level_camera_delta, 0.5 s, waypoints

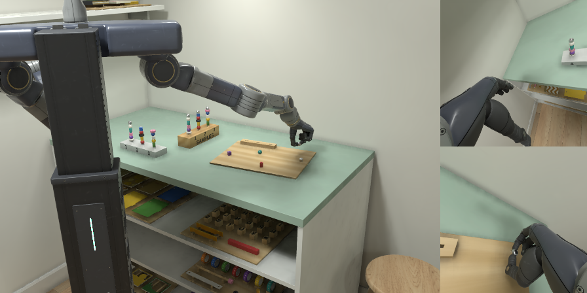R 315 645 1661, 2 100 2, 80 -3 60, 3, tips 18 33 106, 19 59 108, 6 44 65, -9 41 59, -21 40 53. L -641 465 1595, 0 100 0, 17 0 -99, 96, tips 15 12 123, 21 -106 124, 4 -106 125, -13 -107 122, -28 -104 102. Base. Camera 683, -1 36 93, 100 2 0

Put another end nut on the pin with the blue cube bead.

R405466515500464500497t500502499i500495498m500500500r499501499l500501499 L500500500500500500500 B500500500
